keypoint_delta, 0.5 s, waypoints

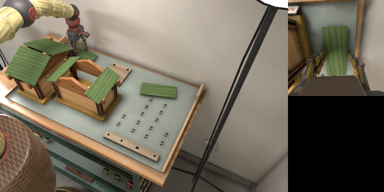R -377 992 1147, 0 100 0, 46 0 89, 79. Base. Camera 1025, 0 77 63, 100 0 0

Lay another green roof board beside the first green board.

R500453499504500511496498494 B500500500
